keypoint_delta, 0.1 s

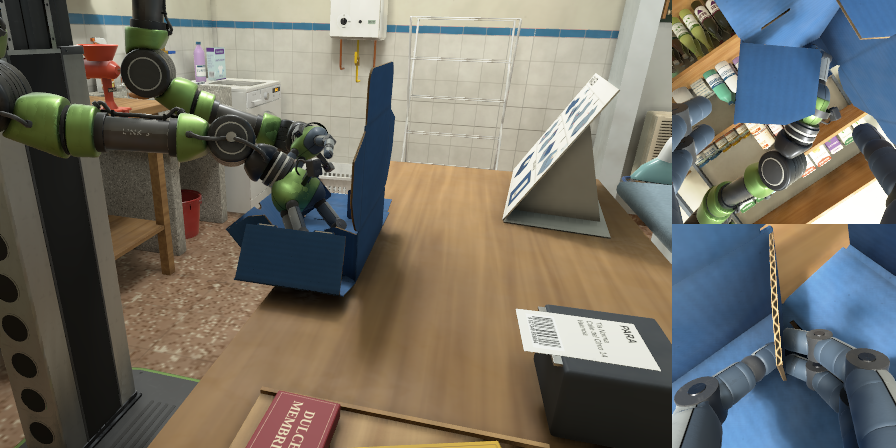R -2 320 679, 47 68 -57, -76 -2 -65, 0, tips 0 -8 145, 12 6 144, -12 6 146. L -55 259 938, -3 26 -96, 75 -63 -20, 106, tips 0 62 146, 12 -61 147, -12 -61 147. Base. Camera 1206, 1 37 93, 100 -3 0

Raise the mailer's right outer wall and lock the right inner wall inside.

R499507499499503501499503501t500521489i500483491m500481490 L500500500497503501504497499t500501500i500500500m500500500 B500500500
